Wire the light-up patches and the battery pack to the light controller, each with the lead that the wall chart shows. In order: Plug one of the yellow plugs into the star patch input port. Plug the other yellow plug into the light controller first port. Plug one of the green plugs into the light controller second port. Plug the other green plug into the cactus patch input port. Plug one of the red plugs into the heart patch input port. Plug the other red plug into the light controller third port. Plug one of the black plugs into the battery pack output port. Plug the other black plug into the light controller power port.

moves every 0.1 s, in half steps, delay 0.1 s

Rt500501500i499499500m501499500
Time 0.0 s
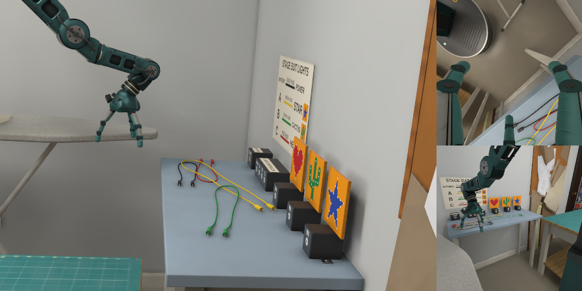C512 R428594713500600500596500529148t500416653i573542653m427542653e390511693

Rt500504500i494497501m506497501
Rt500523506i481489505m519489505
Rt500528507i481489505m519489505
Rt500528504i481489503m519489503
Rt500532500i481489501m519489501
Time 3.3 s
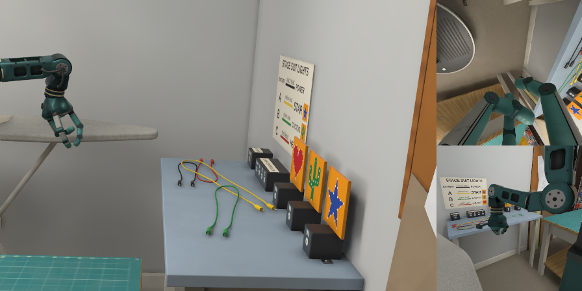C512 R390596686541588478579453459030t500530606i517510652m483510652e321535661

R500500500
hold
hold
B500500498
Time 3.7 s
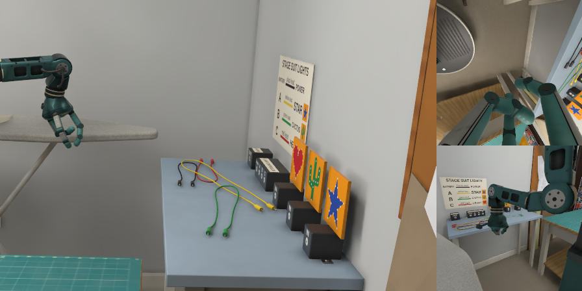C512 R390596686541588478578453459030t500529607i517510652m483510652e322535661

B500500491
B500500479
B500500467
B500500457
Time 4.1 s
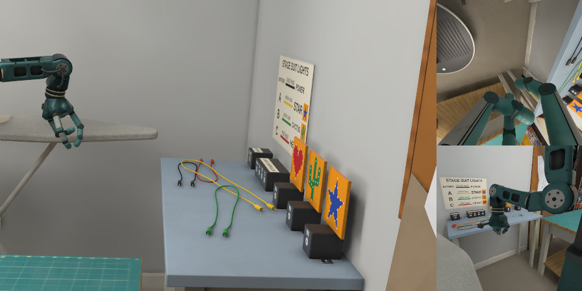C512 R391596683541588477577453456030t500530607i517510652m483510652e321535661

R501500498 B500500447
B500500439
R500500498500502500500 B500500432
B500500427
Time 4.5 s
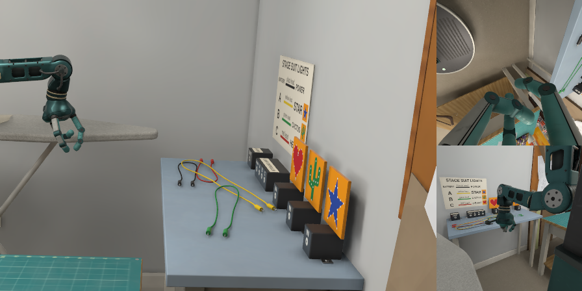C512 R394596670536588470569453444030t500530607i517510652m483510652e321535660

B500500423
B500500421
B500500421
B500500422
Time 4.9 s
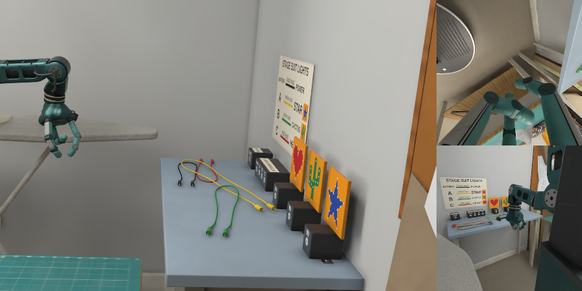C512 R393596652528588463553453429030t500529607i517510652m483510652e321535659

B500500425
B500500430
B500500437
B500500445
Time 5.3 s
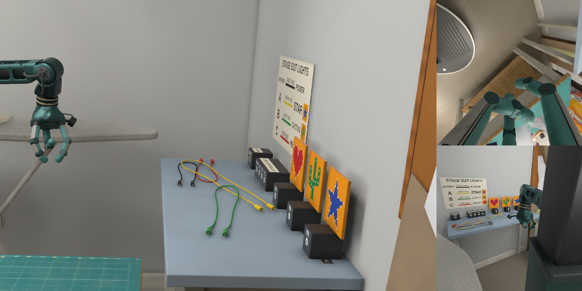C512 R389596635519588458537453420030t500530607i517510652m483510652e320535658

B500500454
R501500502 B500500464
B500500475
B500500487
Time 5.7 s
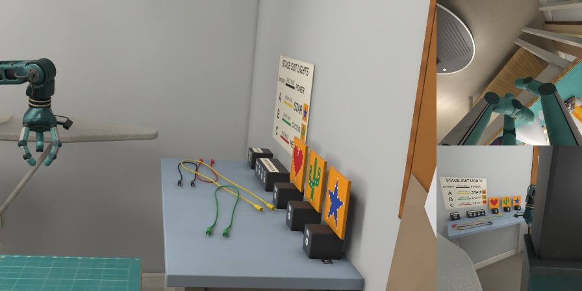C512 R385596626514588455526453416030t500529607i517510652m483510652e319535657

R501500502500498500500 B502500498
B507500506
B515500512
B523500517
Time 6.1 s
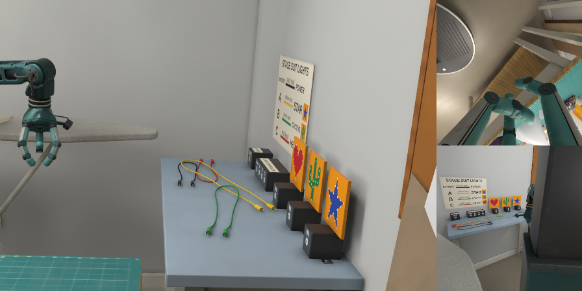C512 R386595625514588455526453416030t500530607i517510652m483510652e320535657

B531501522
B538501528
B545501531
B551502535
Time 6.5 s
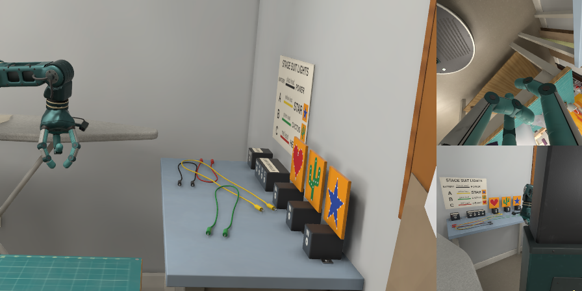C512 R402596624517588457532453418030t500529607i517510652m483510652e332535651

B557502540
B561502542
B565503545
B569503549
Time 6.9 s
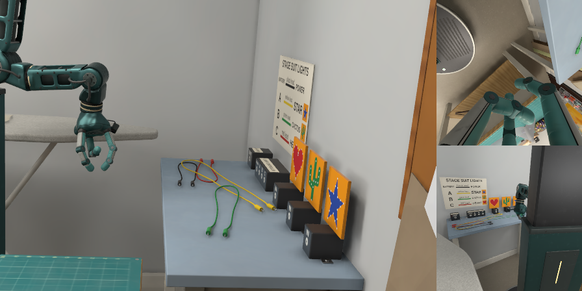C512 R428596623522588459542453422030t500530607i517510652m483510652e354535643

R502500501 B571503549
B572503549
B572504551
B571504550
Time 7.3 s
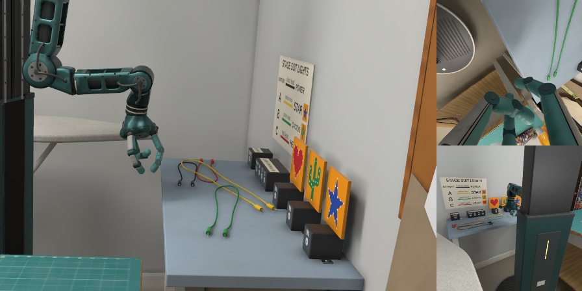C512 R461596628528588463553453429030t500530607i517510652m483510652e384535636

B570503548
B568503545
B564503545
B560503542
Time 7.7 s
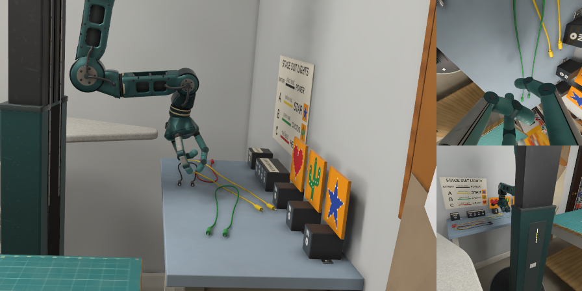C512 R492596637533589467563453438030t500529607i517510652m483510652e415535634

B556502537
B550502533
B544502530
B537501526
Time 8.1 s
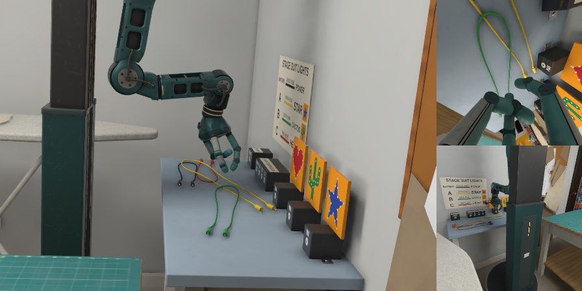C512 R514596647536589471570454446030t500530607i517510652m483510652e439535635

B530501519
B521501515
B513501509
B506501504
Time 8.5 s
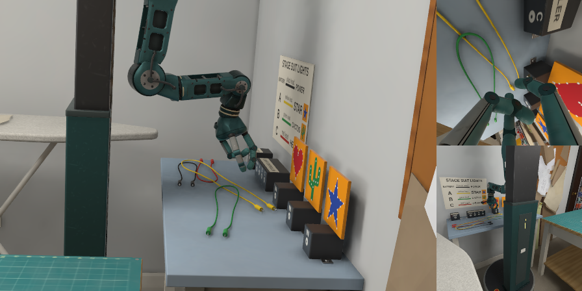C512 R525596653538589473573454450030t500529607i517510652m483510652e453535637

hold
hold
hold
hold
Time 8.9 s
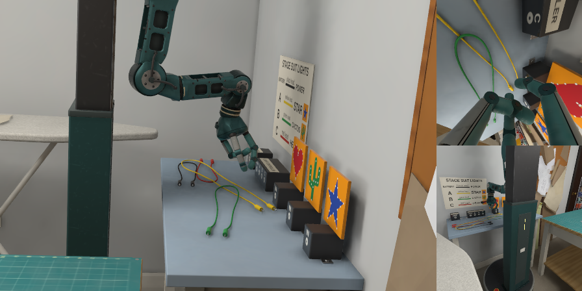C512 R526595653538588473573453450030t500530607i517510652m483510652e454535638

hold
hold
hold
hold
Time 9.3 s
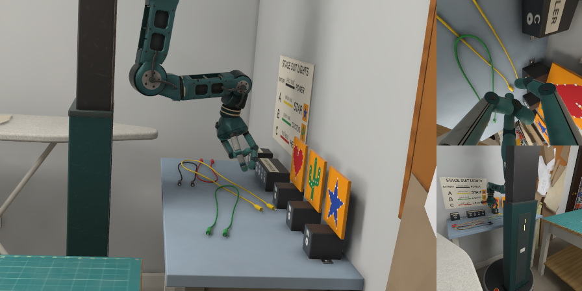C512 R526596653538588473573453450030t500529607i517510652m483510652e454535638

R501500492500504500500 B500500500
R507502485502510502500
R513504472504518503500
R518506459503524505500
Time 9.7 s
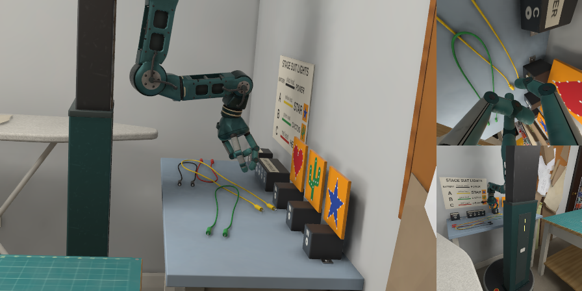C512 R527596651536589472571454446030t500530607i517510652m483510652e455535638

R520508445505532505500
R524508437505538505500
R524508437505536505500
R523508443505532505500
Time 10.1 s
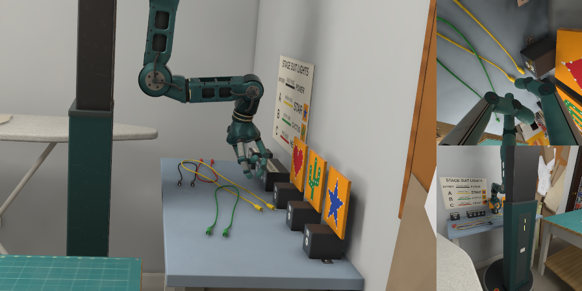C512 R531598639526591468557459428030t500530607i517510652m483510652e459536642

R517506454505528505500
R513504464504522503500
R511502476502514500500
R507502485500510500500
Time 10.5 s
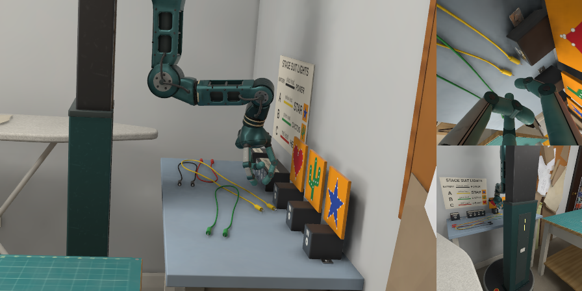C512 R534599630517593468543464417030t500529607i517510652m483510652e467536643

hold
hold
hold
R500504500
R500518500e500518500
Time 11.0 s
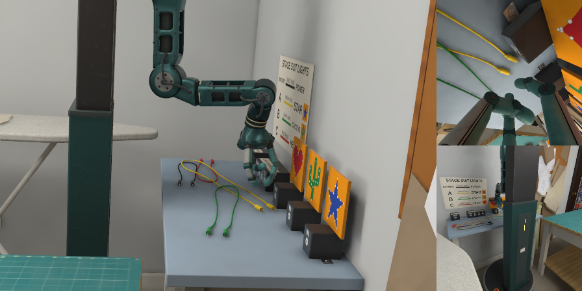C512 R535599628516593467541464416030t500530607i517510652m483510652e468536642

R500530500e500534500
R500534500e500538500
R500526500e500528500
hold
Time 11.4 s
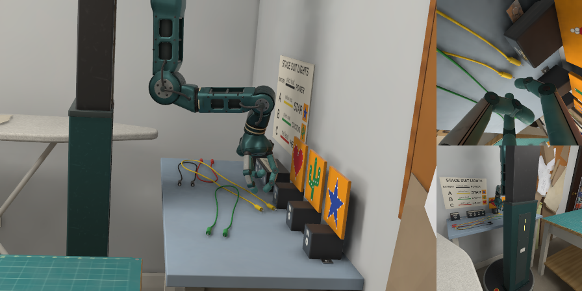C512 R535605628516593467541464416030t500529607i517510652m483510652e468542642

hold
hold
hold
hold
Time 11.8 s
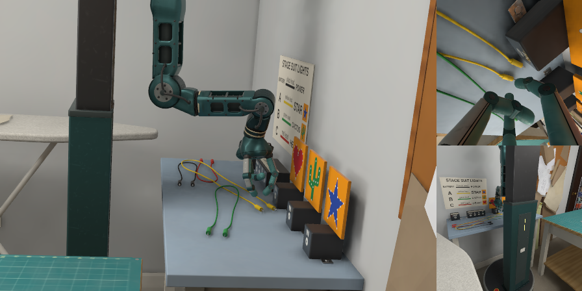C512 R535606628516593467541464416030t500530607i517510652m483510652e468543642

R500506502
R499514504
R497524506502502500500
R497532506
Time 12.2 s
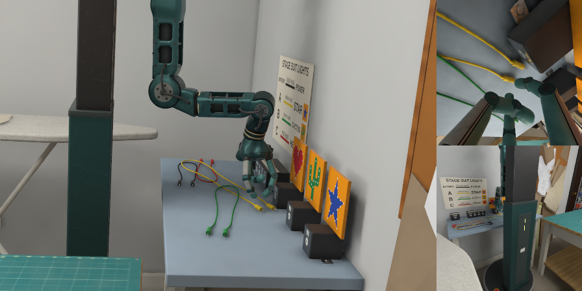C512 R535608629516593467541464416030t500530607i517510652m483510652e468543643

R497530504
R500524502
R500518500
R500512500
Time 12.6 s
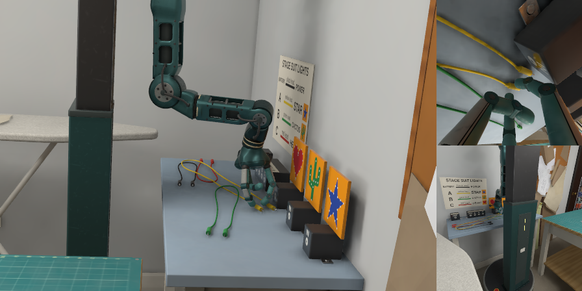C512 R534614630515593468540464416030t500529607i517510652m483510652e468543642

hold
hold
hold
Ri487493496m513493496
Ri484491491m516491491
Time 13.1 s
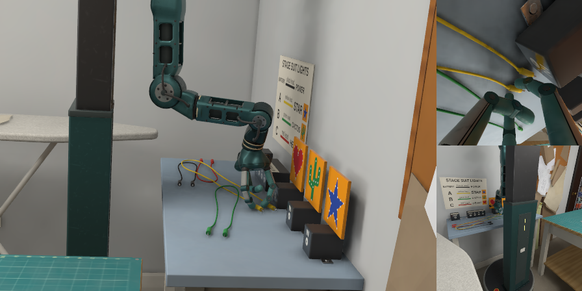C512 R534615630516593468540465416029t500530607i517510652m483510652e468543642

Ri484491490m516491490
Ri484491489m516491489
hold
Ri485491489m515491489
